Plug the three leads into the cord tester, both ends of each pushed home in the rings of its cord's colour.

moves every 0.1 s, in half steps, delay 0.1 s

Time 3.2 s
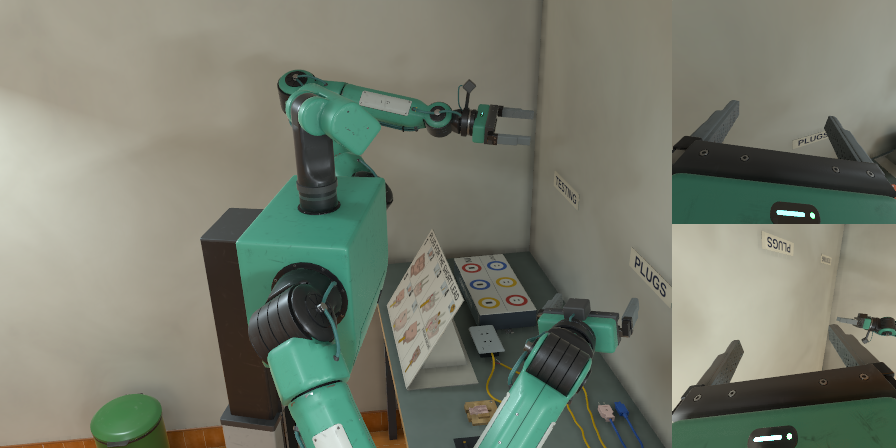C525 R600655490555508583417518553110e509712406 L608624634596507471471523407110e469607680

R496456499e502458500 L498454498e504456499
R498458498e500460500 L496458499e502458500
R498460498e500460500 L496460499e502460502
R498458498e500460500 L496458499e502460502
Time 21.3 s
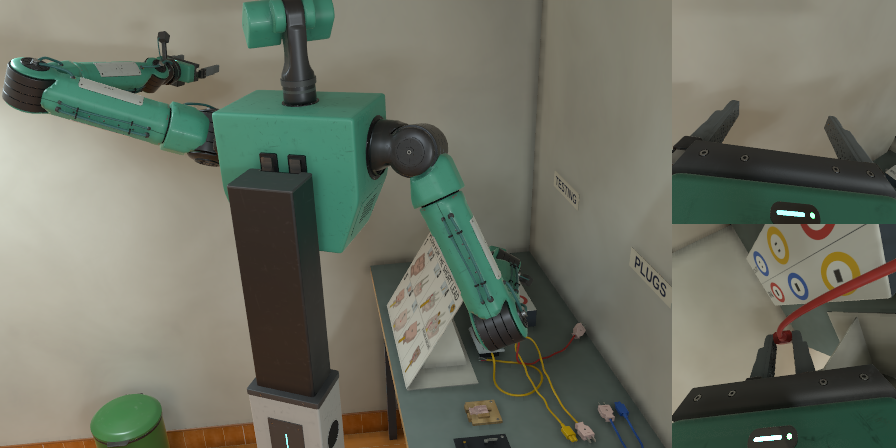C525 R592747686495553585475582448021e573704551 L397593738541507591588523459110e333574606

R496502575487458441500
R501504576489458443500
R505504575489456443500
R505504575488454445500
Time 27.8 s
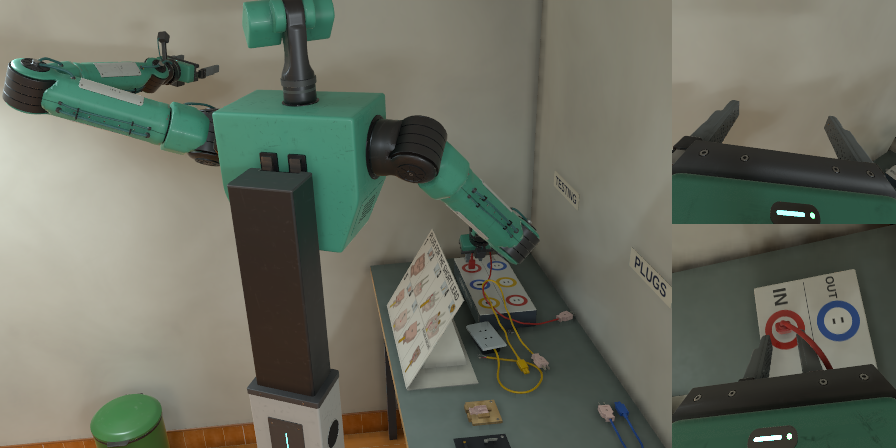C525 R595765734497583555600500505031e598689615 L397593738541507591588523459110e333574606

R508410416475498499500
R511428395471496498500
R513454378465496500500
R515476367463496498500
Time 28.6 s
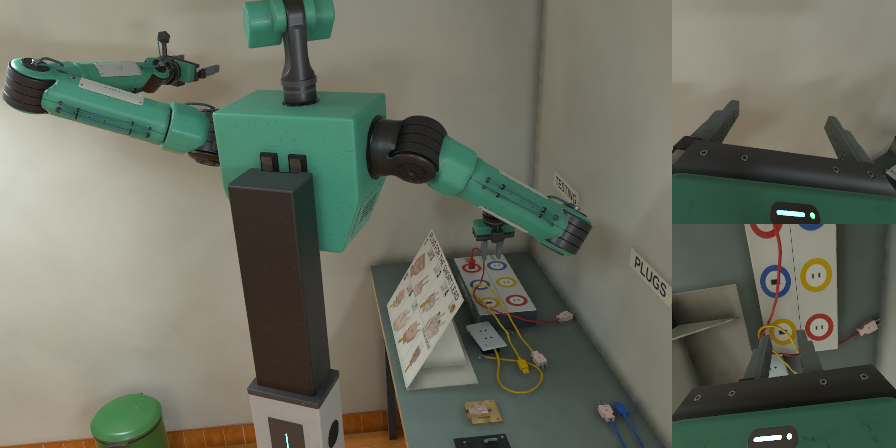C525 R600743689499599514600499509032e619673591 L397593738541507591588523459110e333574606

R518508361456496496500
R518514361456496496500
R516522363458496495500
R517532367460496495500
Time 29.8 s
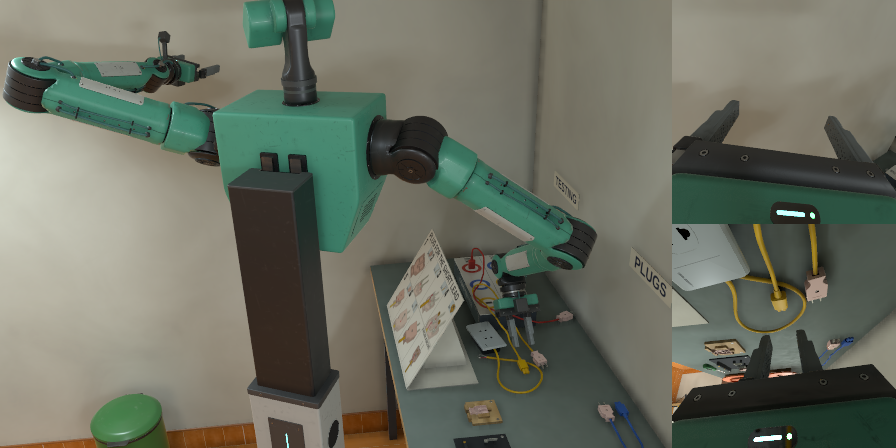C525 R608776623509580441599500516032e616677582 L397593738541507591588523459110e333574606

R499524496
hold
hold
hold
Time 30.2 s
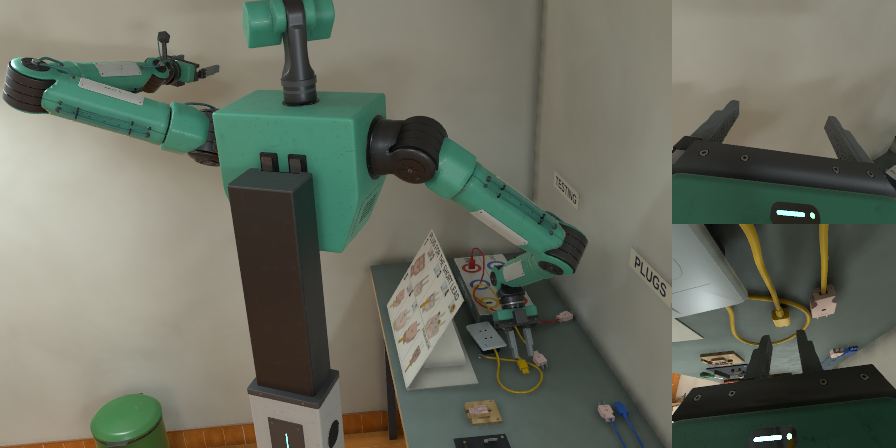C525 R608782623510580441599500516032e613680584 L397593738541507591588523459110e333574606

hold
hold
R500498500
hold
R500500500
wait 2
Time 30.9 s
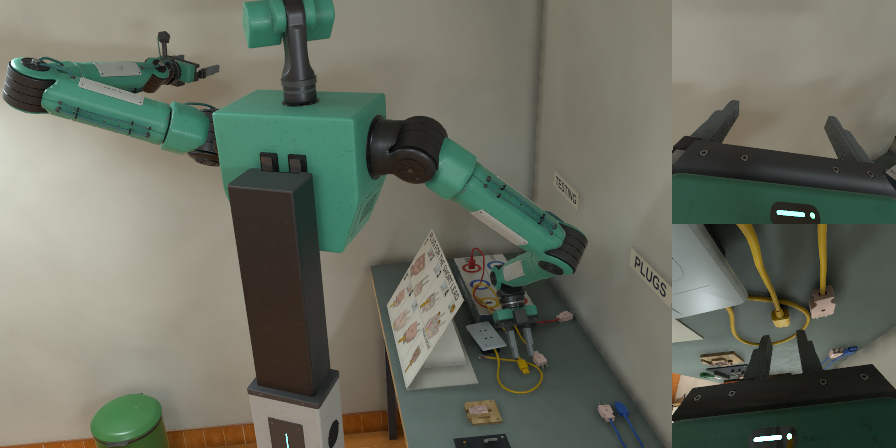C525 R608782623510580441599500516032e613680584 L397593738541507591588523459110e333574606

hold
R500506490500502500497
R502516483
R502530481500502500500e495506503
R501538487500502500500
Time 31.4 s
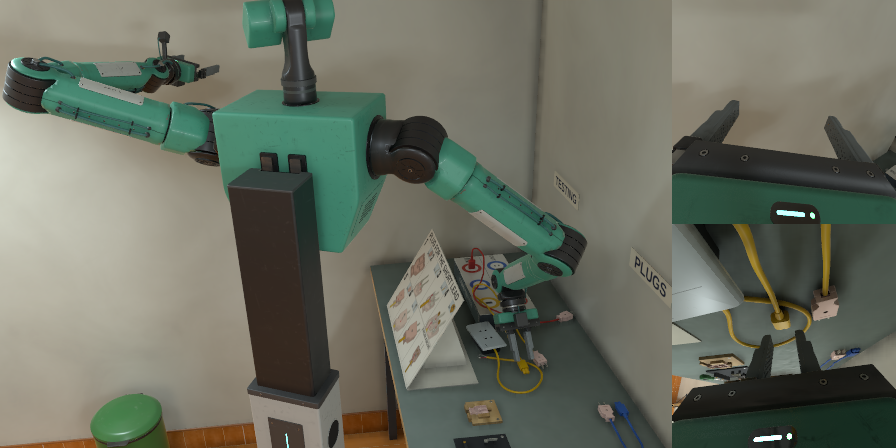C525 R608785621509580441599500515029e613681583 L397593738541507591588523459110e333574606

R499530504
R496518517
R496510519
R497508513
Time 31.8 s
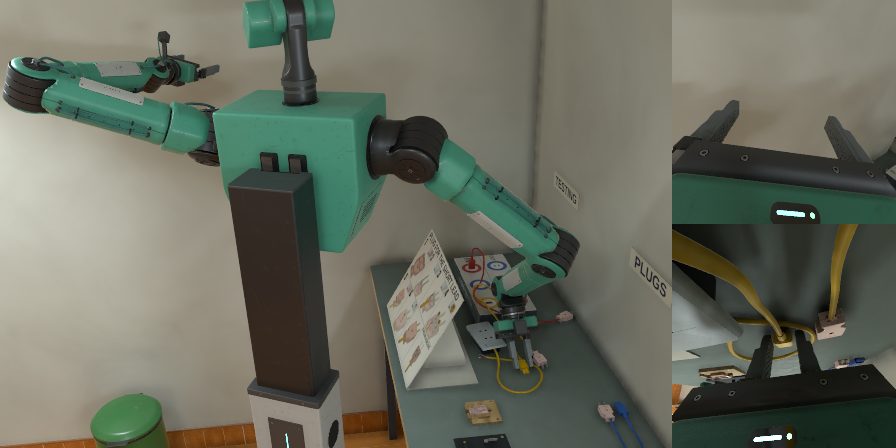C525 R608791622509580440599500514028e610684587 L397593738541507591588523459110e333574606

hold
R498508511
hold
hold
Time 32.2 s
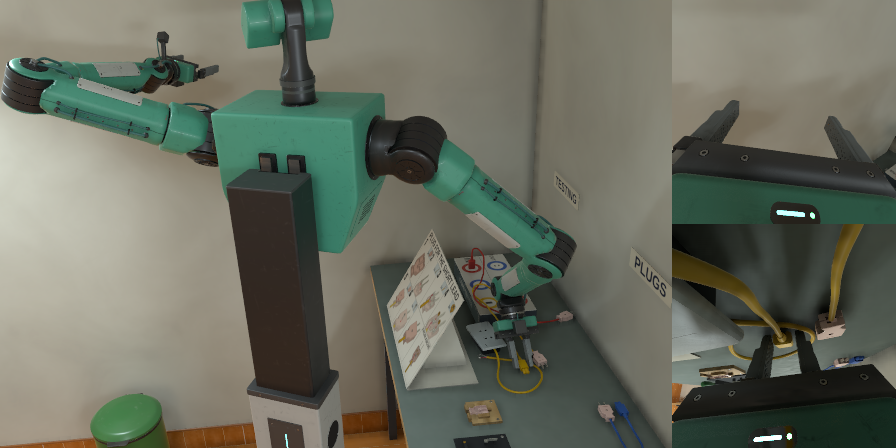C525 R608791622509579439599500514028e609685588 L397593737541507591588523459110e333574606

R499502504502500502500
R500498500
R500496500
R500496502502502502500
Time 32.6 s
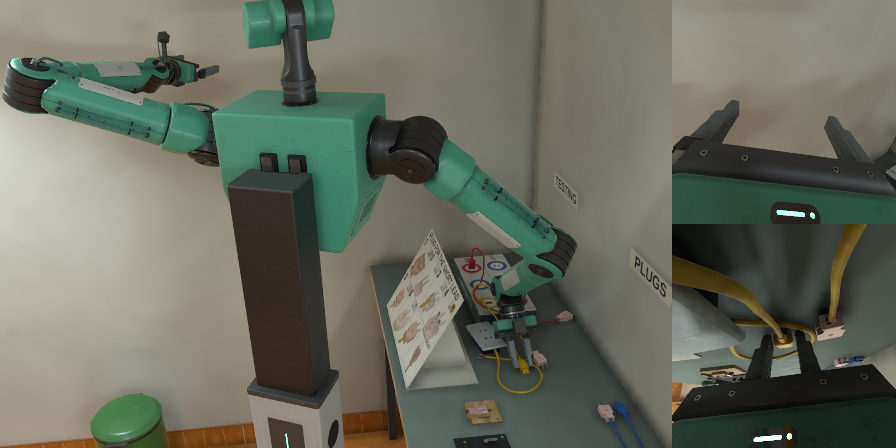C525 R608791623509579439599500514029e609685588 L397593738541507591588523459110e333574606

R498498502504504501500
R498498502
R498502500502502500500
R498506500
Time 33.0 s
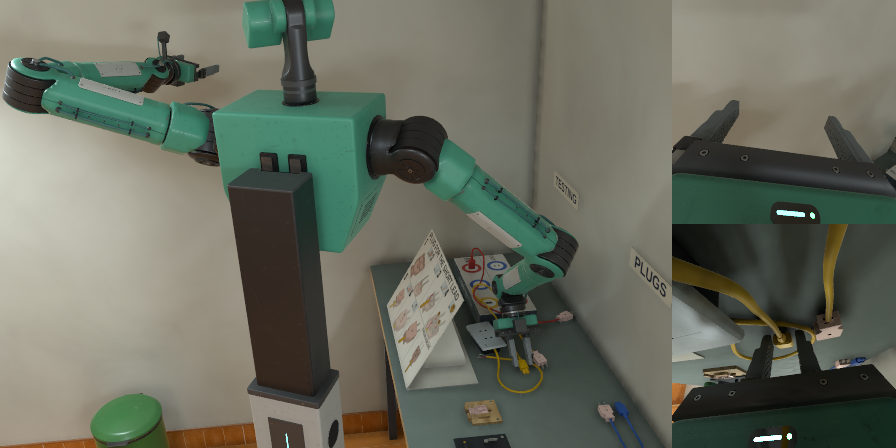C525 R608790624507580440599500512029e610684588 L397593738541507591588523459110e333574606

R500506500
hold
hold
hold
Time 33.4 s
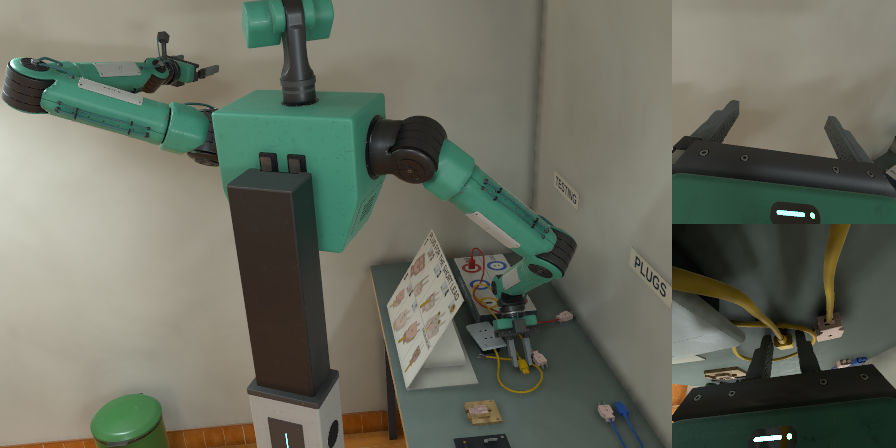C525 R608791624507580440599500512028e609685588 L397593738541507591588523459110e333574606

R500504498500500502471
hold
hold
hold
R497500497
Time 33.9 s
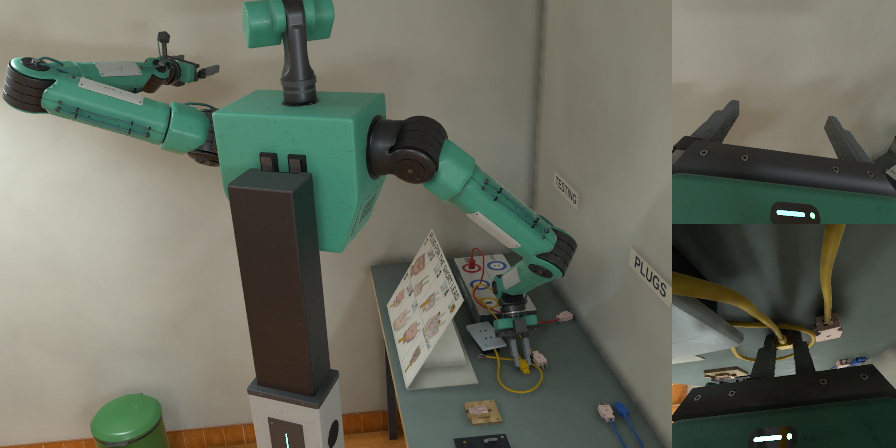C525 R608791624507580440599500512021e609685588 L397593738541507591588523459110e333574606

R503482493502500500500
R511462485501504496500
R534452468503512485500
R556458446504520474500
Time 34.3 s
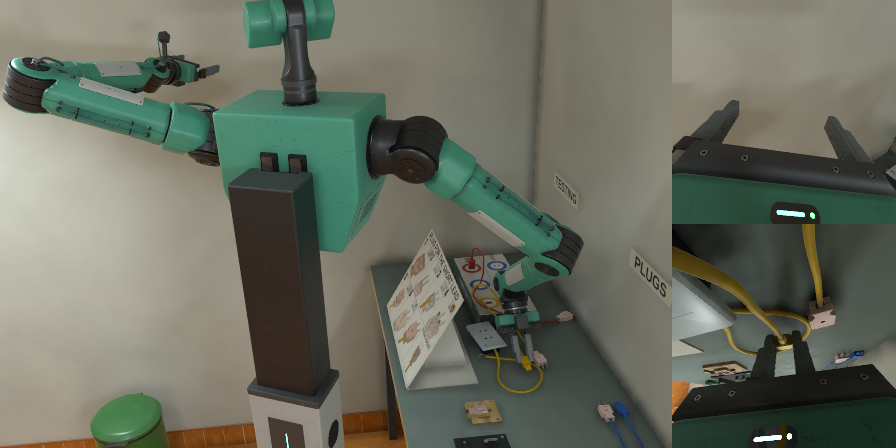C525 R610786622508580441599497510021e612682585 L397593738541507591588523459110e333574606

R574480430507526468500
R585500423509528465500
R584502444512532460500
R573492477517534459500
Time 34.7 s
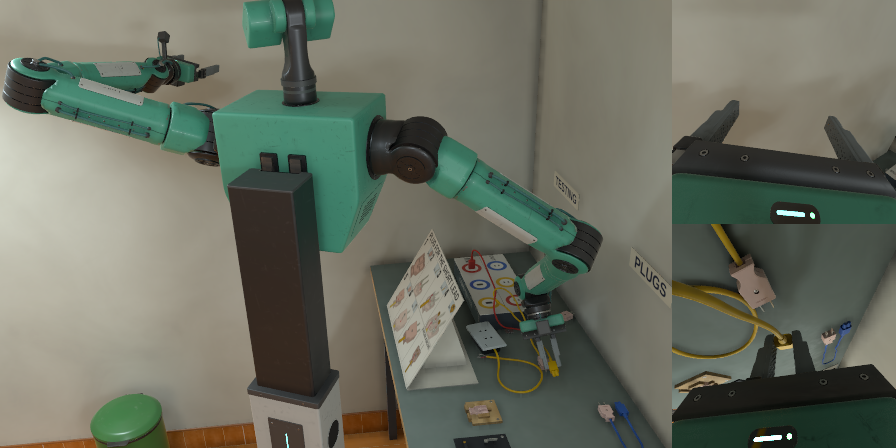C525 R626782608516580443596473489021e617674574 L397593738541507591588523459110e333574606

R535474537524524478500
R500458588531510501500e517472502
R481452615539496518500
R475452616543488527500
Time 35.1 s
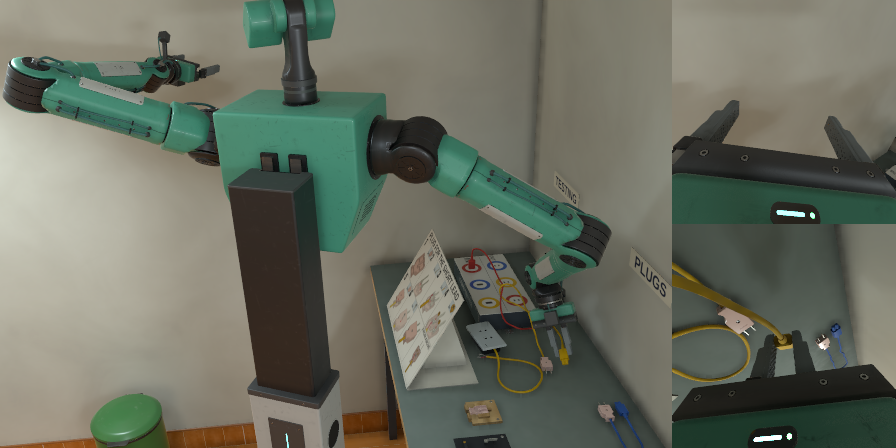C525 R632776619517588457590468470021e620669571 L397593738541507591588523459110e333574606

R473454615545484527500
R471454615547482524500
R469452616550480520500
R463452615551480515500
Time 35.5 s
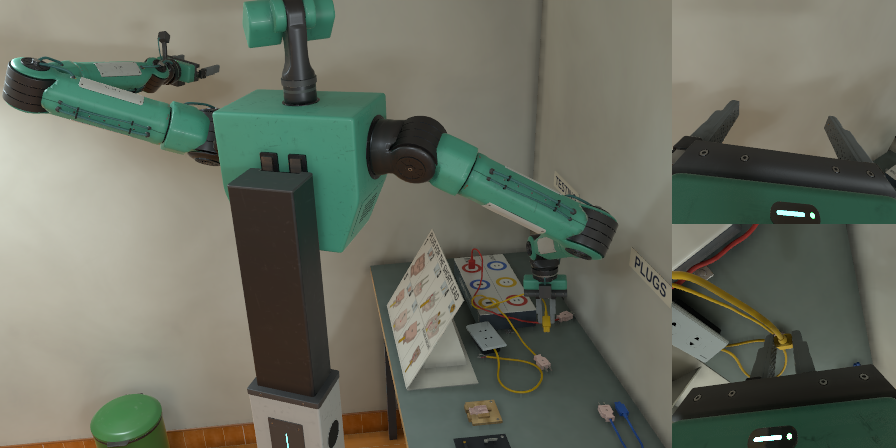C525 R627766644503599490597494475021e623664570 L397593738541507591588523459110e333574606

R449458608552480511500
R435462603555480506500
R421466594556480502500
R413472587555482498500
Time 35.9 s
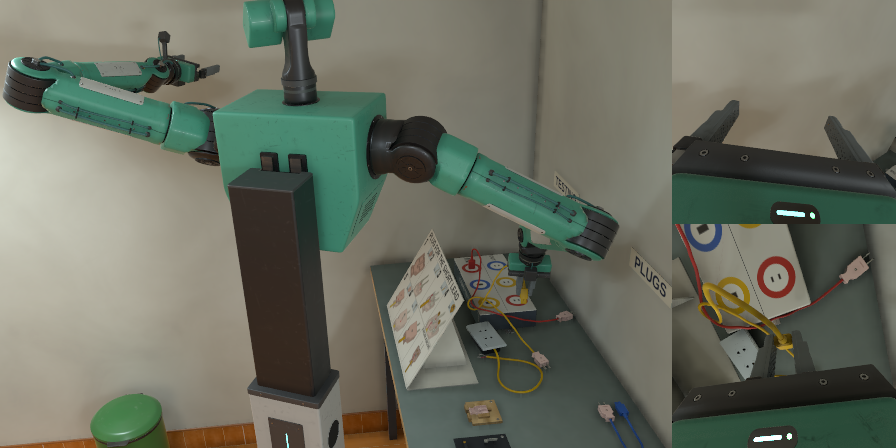C525 R616758668496596528599507490021e623664569 L397593738541507591588523459110e333574606

R415494579555484492500
R428514570555486488500
R451536544539490491500
R474550520520494496500
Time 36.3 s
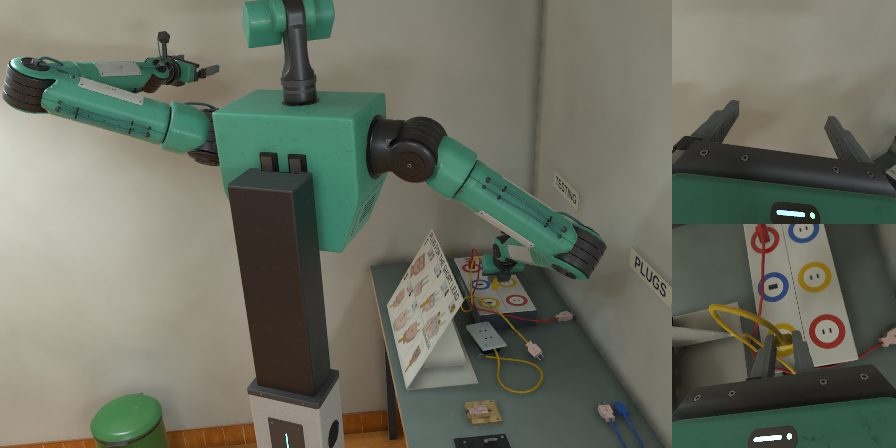C525 R599758684496579561600502504021e616674567 L397593738541507591588523459110e333574606

R489550507508498498500
R496538501503500497500
R499520496
hold
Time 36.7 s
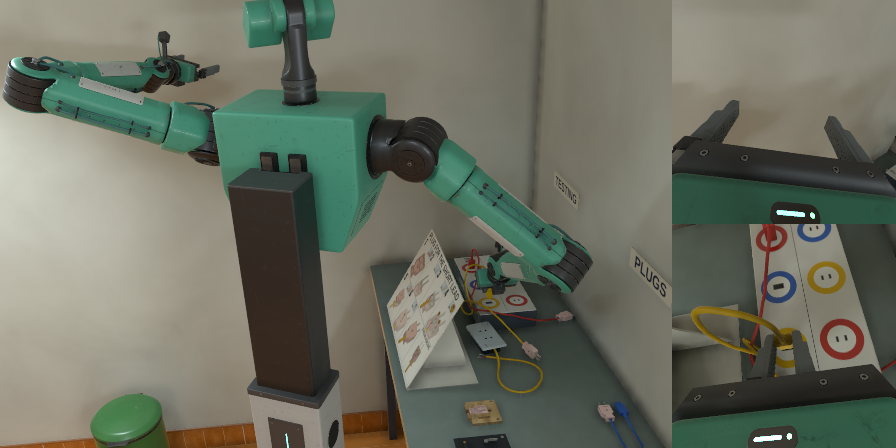C525 R597767686496575566600500505021e610682568 L397593738541507591588523459110e333574606

hold
hold
R500504500
R500510502
R498510500500498500500
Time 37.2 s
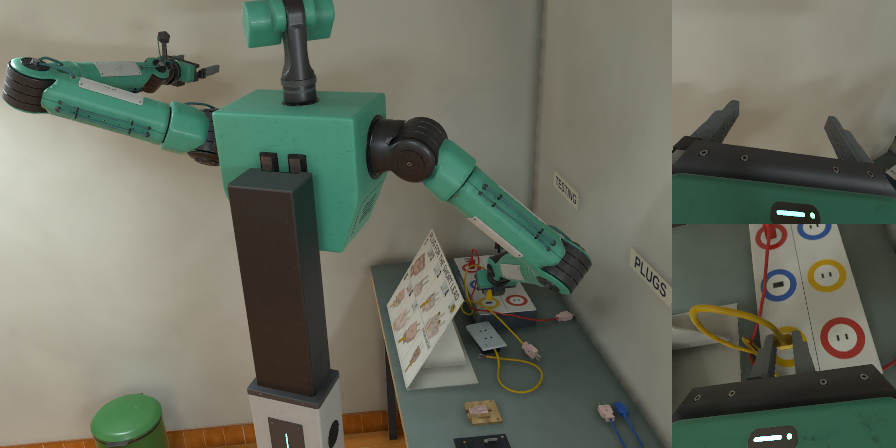C525 R597768686497575566600500505021e610683568 L397593738541507591588523459110e333574606

R500508498
R502508498
R500508498
R500508498
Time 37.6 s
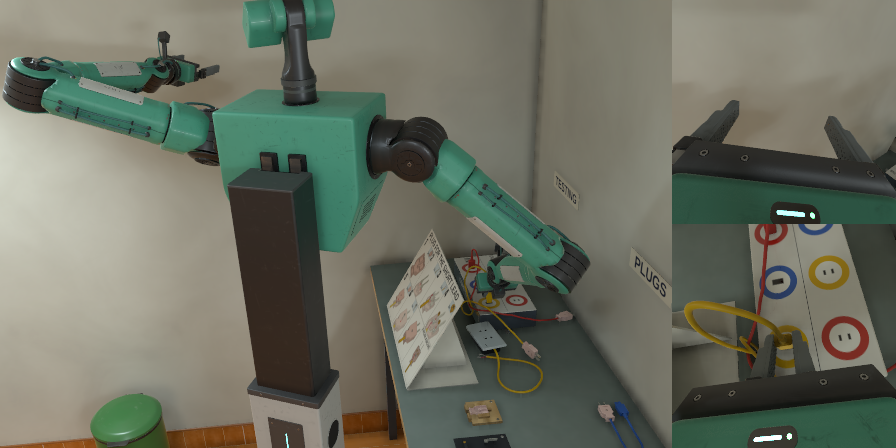C525 R597770686496575566600500506021e609683569 L397593738541507591588523459110e333574606

R500508498
hold
hold
hold
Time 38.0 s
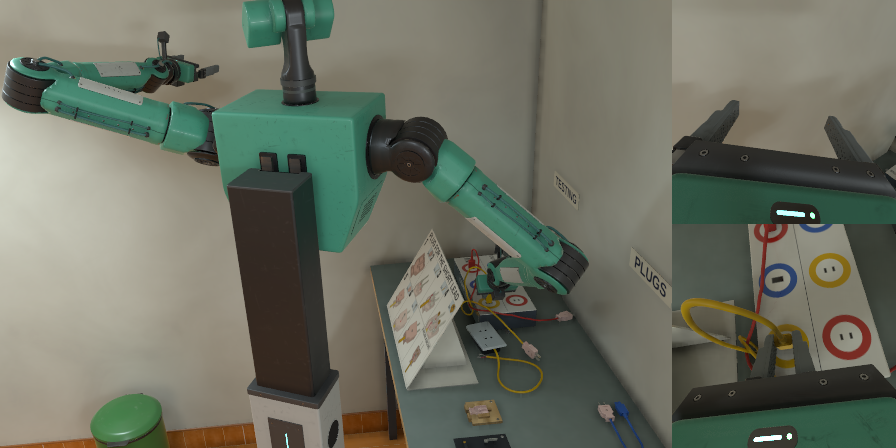C525 R597771686496575566600500506021e609684570 L397593738541507591588523459110e333574606

R500510498
R500518498
R500524498
R500526498
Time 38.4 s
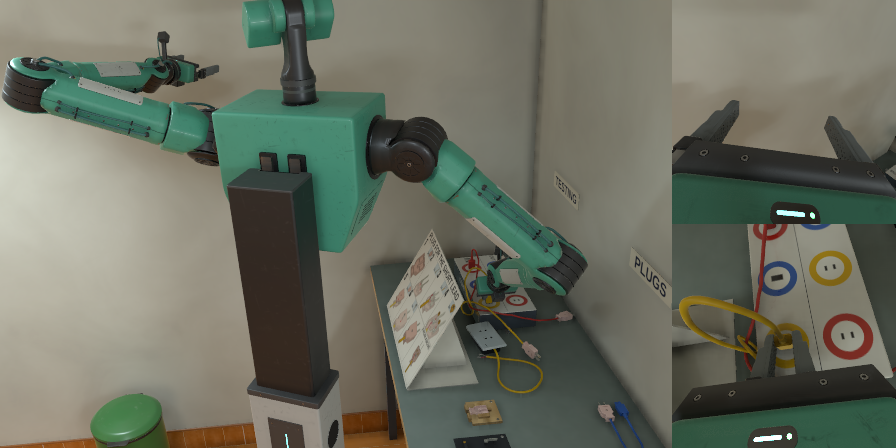C525 R597772686496575566600500506021e609684570 L397593738541507591588523459110e333574606

R500532498
R500538500
R500536498
R500540498
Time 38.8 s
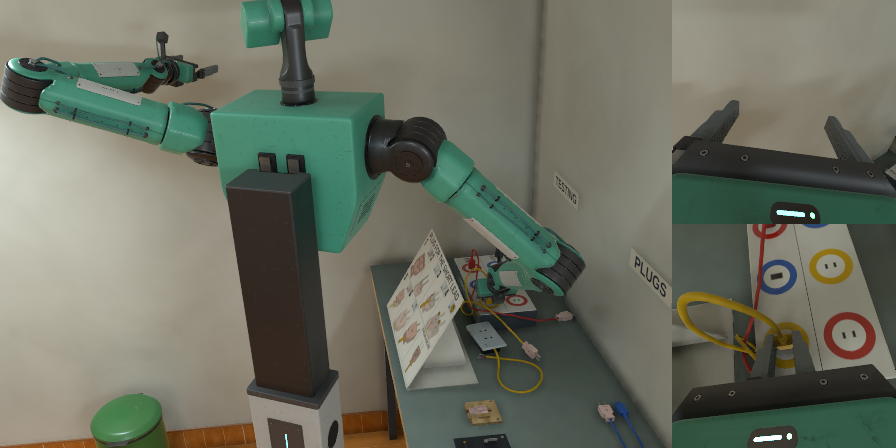C525 R597774686496574567600500506021e608685571 L396593737541507591588523459110e333574606

hold
hold
R500528498
R500516498
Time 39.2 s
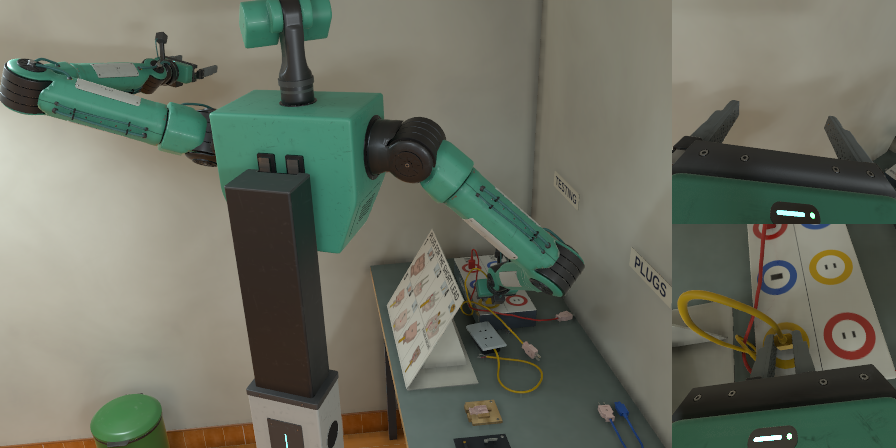C525 R597774686496573568600499506021e608685571 L396593737541506591588522459110e333574606

R500506498
R498500498
R498498498
hold
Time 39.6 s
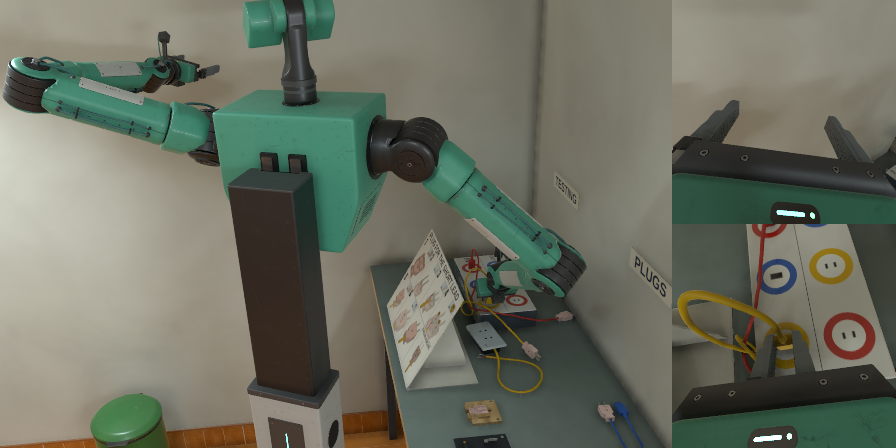C525 R597774686496575566600499506021e608685570 L397593738541507591588523459110e333574606

hold
hold
R500498498500500502511
hold
hold
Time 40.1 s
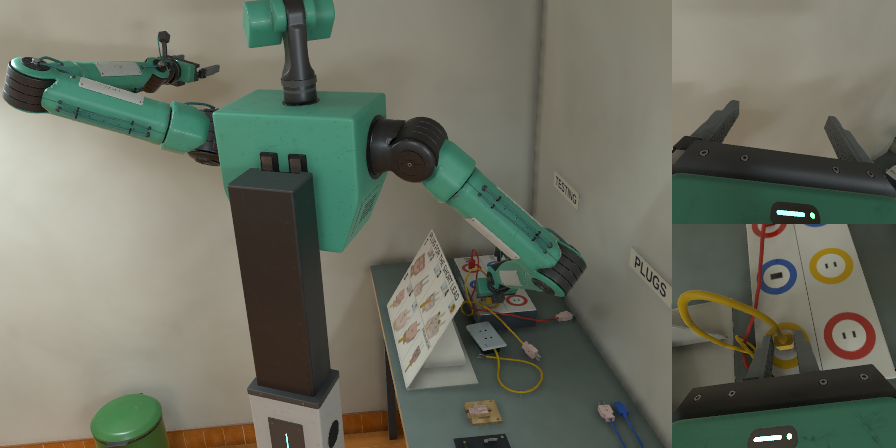C525 R597774686496575566600500506032e608685570 L397593738541507591588523459110e333574606

hold
R499496496
R500484490
R500470482
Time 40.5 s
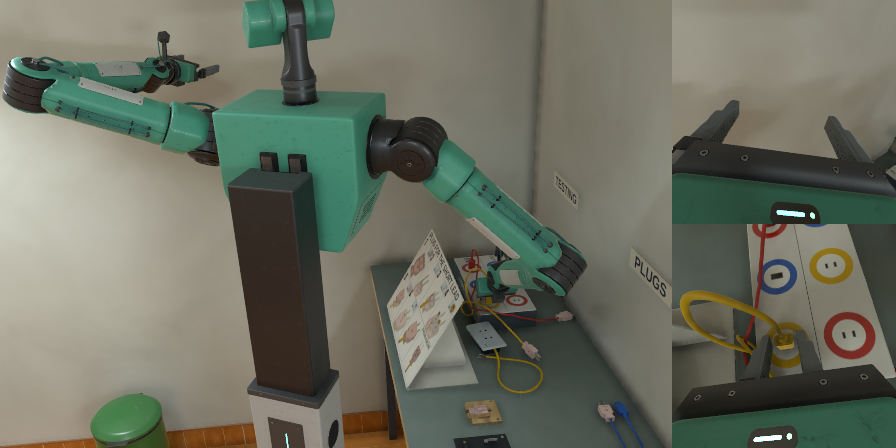C525 R597773686496575566600500506032e608685570 L397593738541507591588523459110e333574606

R502454473498500498500
R502440465492498500500
R504424454479492499500
R508414443464484496500
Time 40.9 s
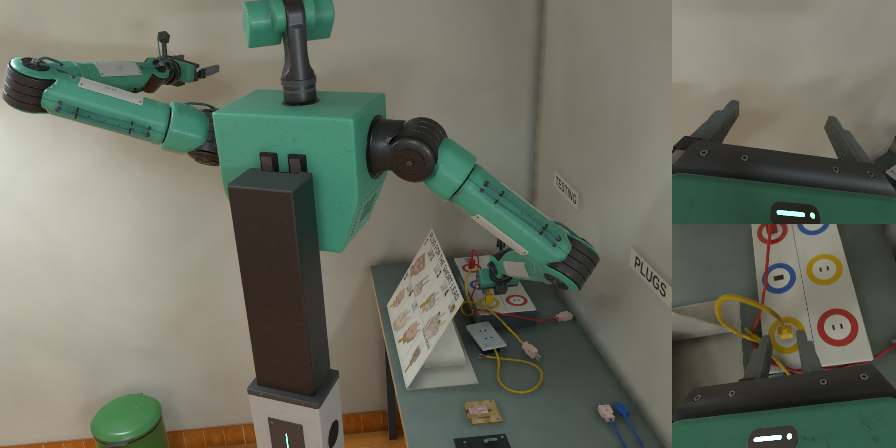C525 R597762679495578563600500507032e612679564 L397593738541507591588523459110e333574606

R516414435454480494500
R522424427447478492500
R534450414442476489500
R542478404440474487500
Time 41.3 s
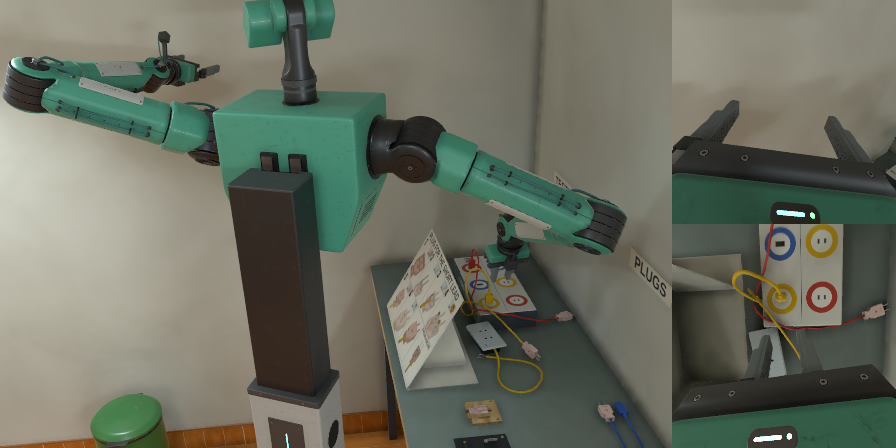C525 R602745665494595532598499521032e625659565 L397593738541507591588523459110e333574606

R546510403441474483500
R545538410442474480500
R538566426444476478500
R530582444445476476500
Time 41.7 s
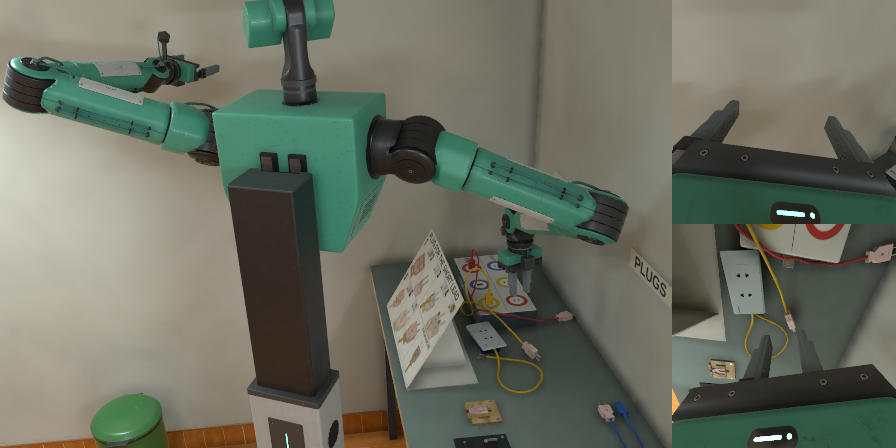C525 R611749646505599489592500539032e627655568 L397593738541507591588523459110e333574606

R522596460447478473500
R518598471453480474500e459578583
R510592481464482477500e457566573
R508580488478488483500
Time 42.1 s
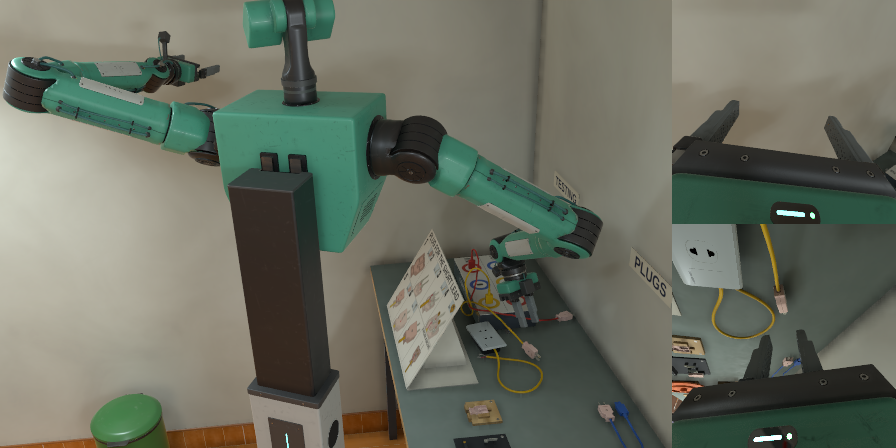C525 R616770638526587457585501553032e620670583 L397593738541507591588523459110e333574606

R503564493488494491500
R501546496
R500524498500498498500
hold
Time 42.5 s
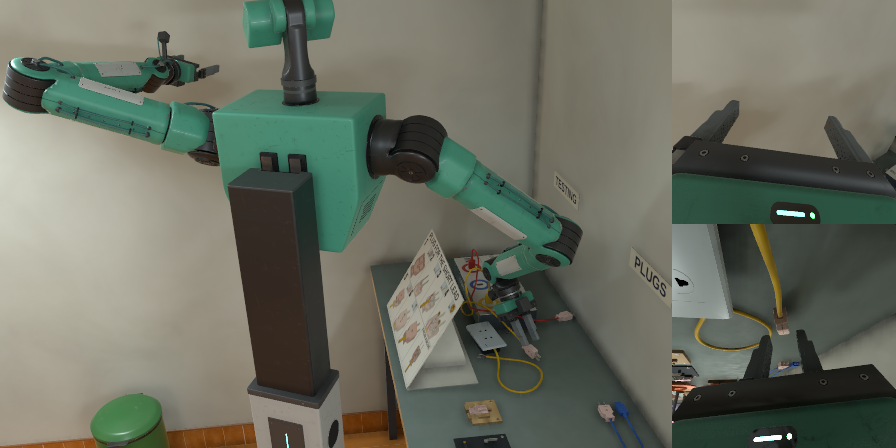C525 R617782637532581451583501556032e613680592 L397593738541507591588523459110e333574606

hold
hold
R500512498500504500493
R502526498500508498500
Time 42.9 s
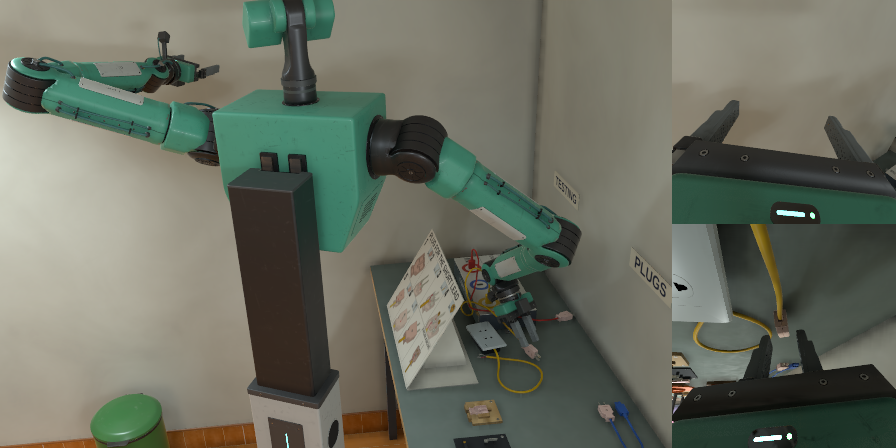C525 R617783637533581451583500556032e613680592 L397593738541507591588523459110e333574606

R500534498500508498500
R500532498
R500526498
R500518498
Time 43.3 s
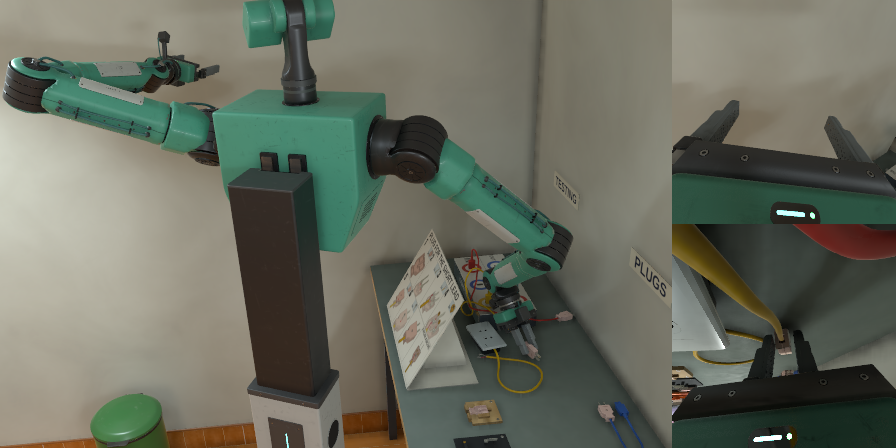C525 R617790637531580450585500552025e609684595 L397593738541507591588523459110e333574606

R500510498
R500504498500500500500
hold
hold
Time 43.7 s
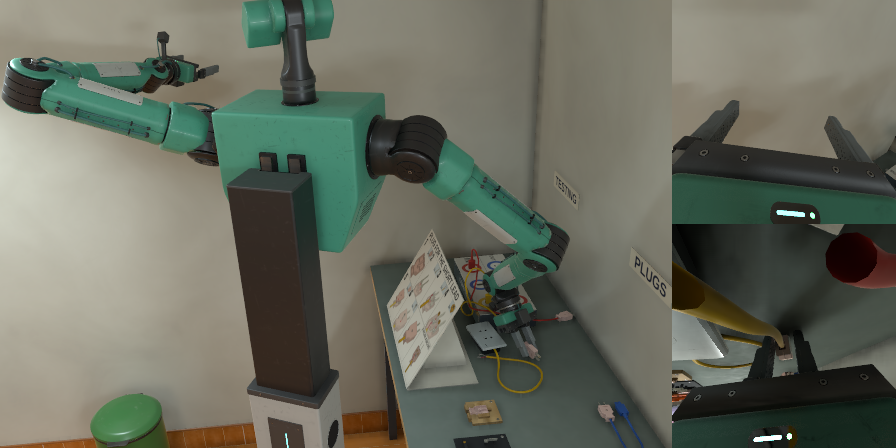C525 R617791637532580449585500552024e608685596 L397593738541507591588523459110e333574606

R500504498502500500475
hold
hold
hold
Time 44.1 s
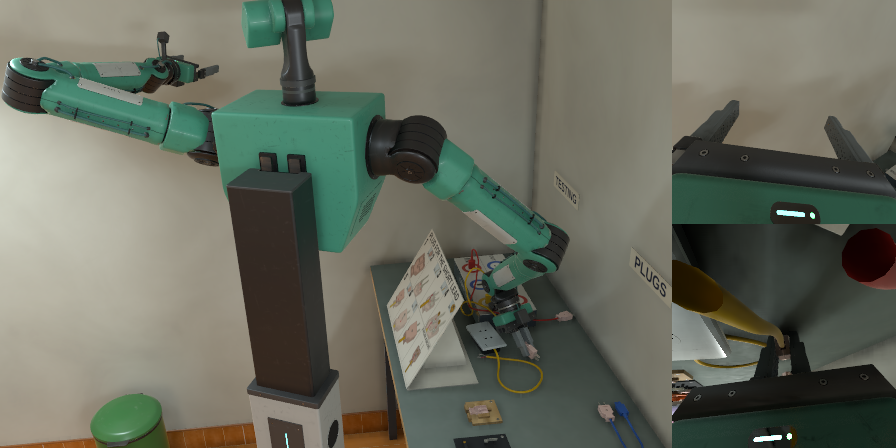C525 R616791636532580449585500553014e608685596 L396593738541507591588523459110e333574606

R505492503502502500500
R508472506505506497500
R509450510509518488500
R509434514517536476500
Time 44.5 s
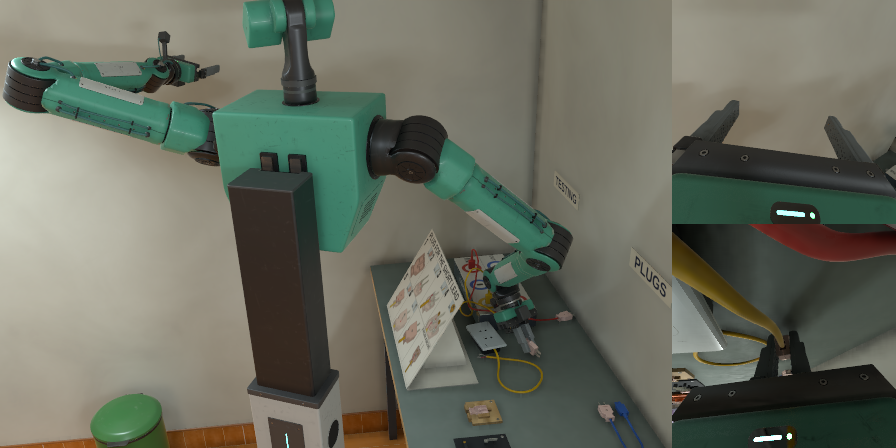C525 R617787638532581450587496549014e609684595 L397593738541507591588523459110e333574606

R513434522523550466500
R517440531527556463500
R519448541528560461500e506492509
R523454548528560461500
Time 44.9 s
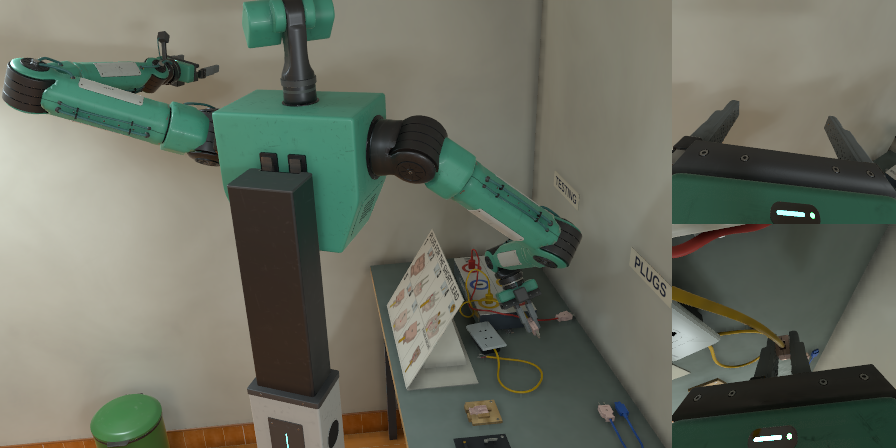C525 R620774644534581452594468512014e613680592 L397593738541507591588523459110e333574606

R523458554530562462500
R522464559530562462500
R520470561530560462500
R517474566530560462500
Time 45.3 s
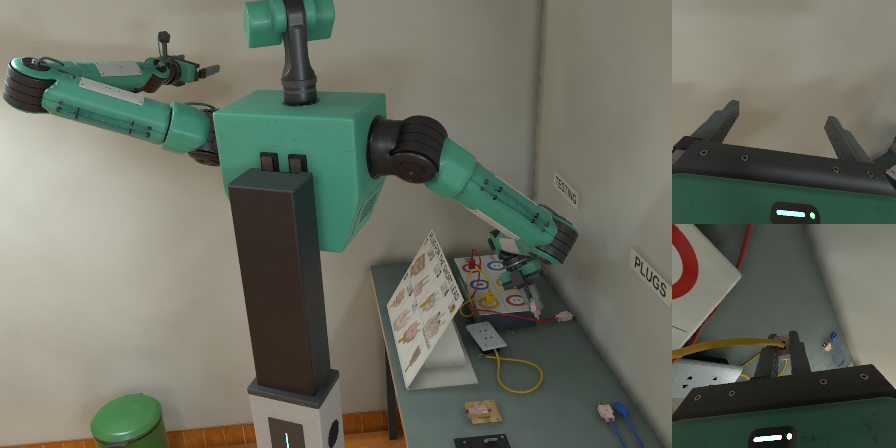C525 R626766656535582454575446462014e612681596 L397593738541507591588523459110e333574606

R514478569530562462500
R511482573533562464500
R508484580535556463500
R506480591536546461500e469504564
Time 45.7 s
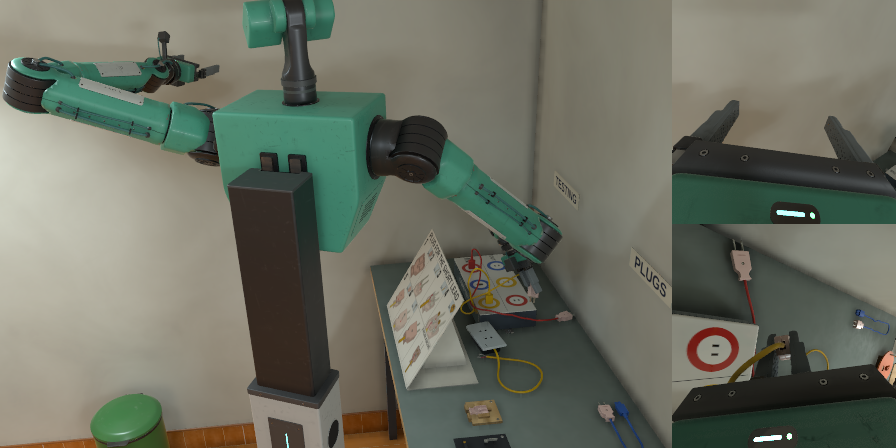C525 R628762672537582457532445423014e606684607 L397593738541507591588523459110e333574606

R499478603539530463500e469500564
R487474616543512464500e468502557
R475480616548500467500e469506542
R463492609555496471500e470512523
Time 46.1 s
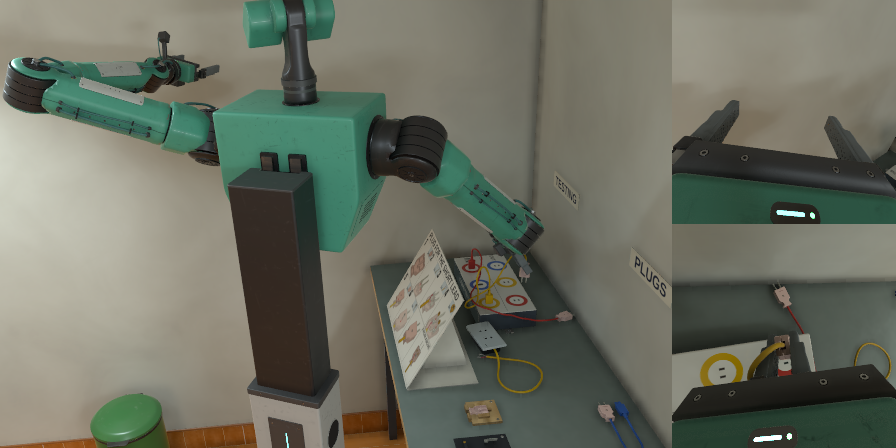C525 R627757695553581473504466406014e599685620 L397593738541507591588523459110e333574606

R463512588552494478500
R472534558540494487500
R484544530525496494500
R491540514
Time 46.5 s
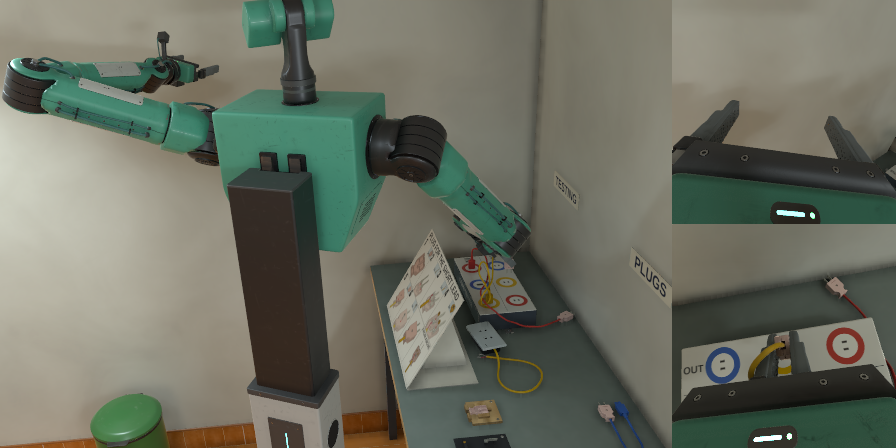C525 R620761712565576501504498400014e593689624 L397593738541507591588523459110e333574606

R495526505
R498512500
hold
hold
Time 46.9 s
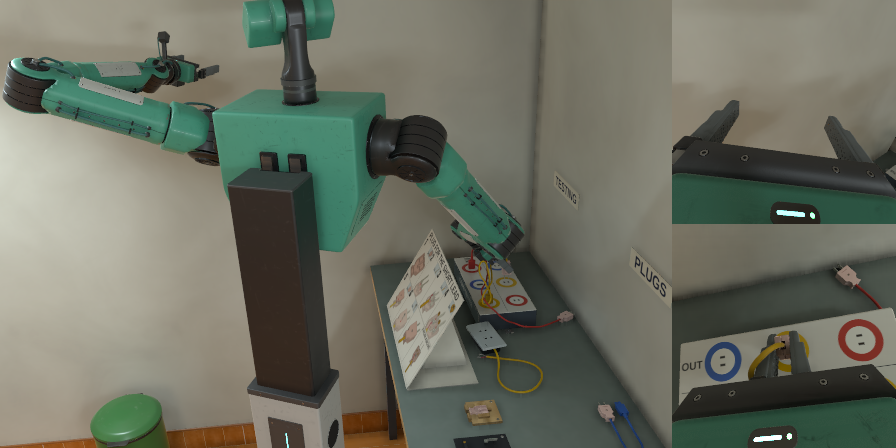C525 R619766714565576503505500400014e589690625 L397593738541507591588523459110e333574606

hold
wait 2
R501498496
hold
hold
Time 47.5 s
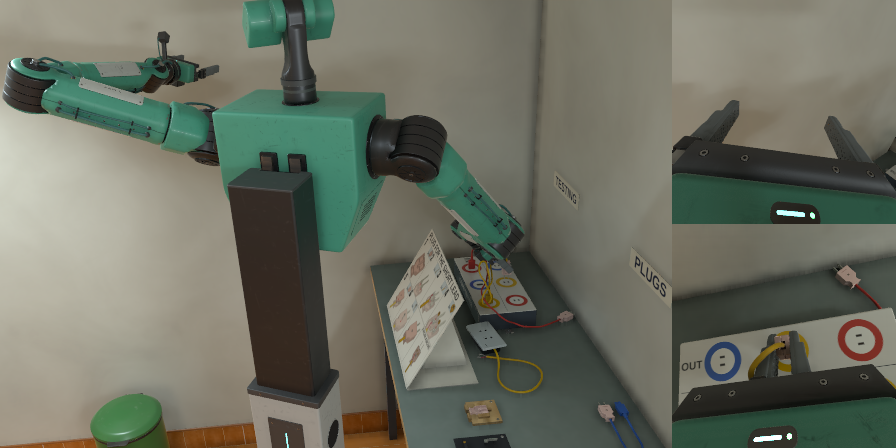C525 R619766714565576503505500400014e589690625 L397593738541507591588523459110e333574606

R502500498
hold
hold
R502504500
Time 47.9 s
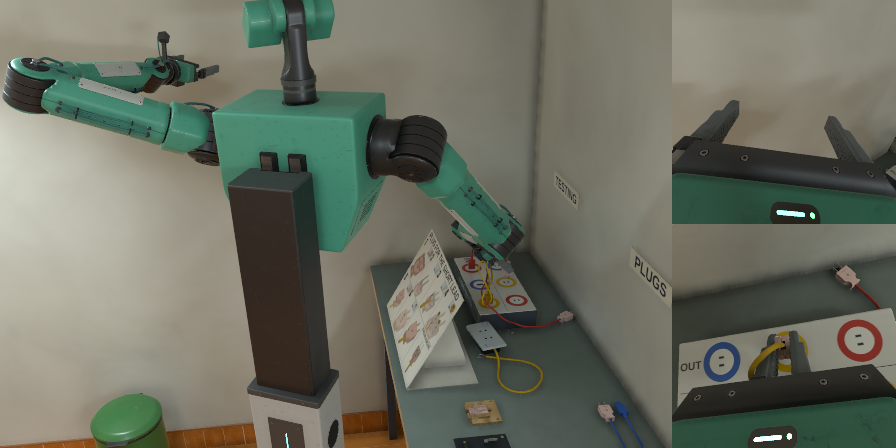C525 R620766713565576503505500400014e589690625 L397593738541507591588523459110e333574606

R502508500502498500500
R500510500
R500512498
R500510498
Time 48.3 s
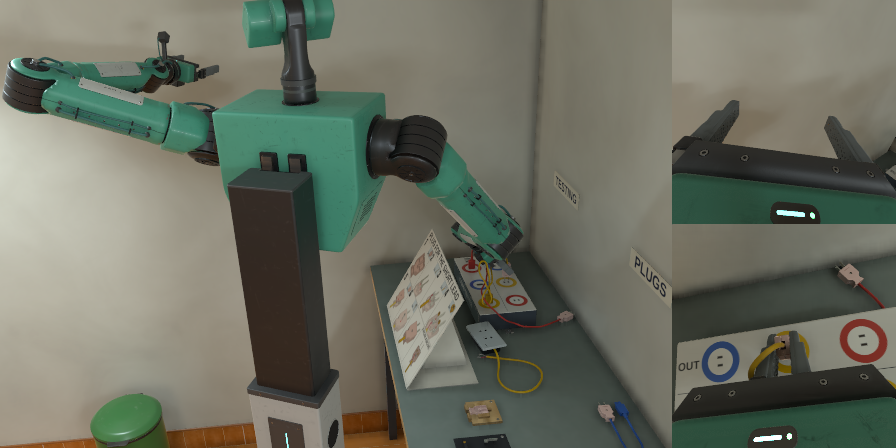C525 R620768714565576504506501400014e588691625 L397593738541507591588523459110e333574606

R502508498
R502508498
R502508498
hold
